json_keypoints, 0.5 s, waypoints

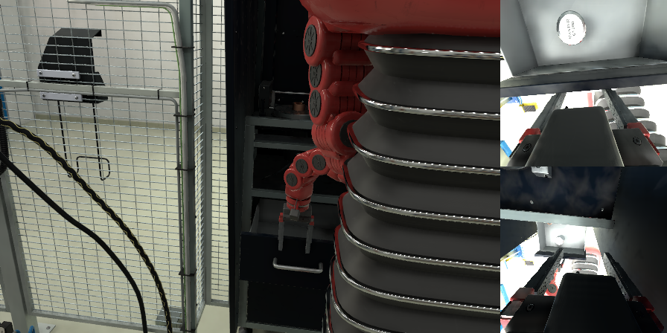R 589 66 538, 0 0 -100, 0 -100 0, 80. L 354 225 136, 1 0 -100, 0 -100 0, 70. Camera -675 241 771, 93 12 -35, 14 -99 4
{"right": {"points": [589.3, 66.6, 658.1, 589.3, 116.4, 538.0, 589.3, 16.4, 538.1]}, "left": {"points": [353.2, 225.6, 256.1, 353.9, 180.4, 136.2, 353.9, 270.3, 136.0]}}

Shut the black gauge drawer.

{"right": {"points": [590.7, 66.8, 657.5, 590.7, 116.6, 537.4, 590.7, 16.6, 537.5]}, "left": {"points": [449.0, 223.7, 254.8, 469.2, 178.7, 136.5, 469.3, 268.6, 136.5]}}
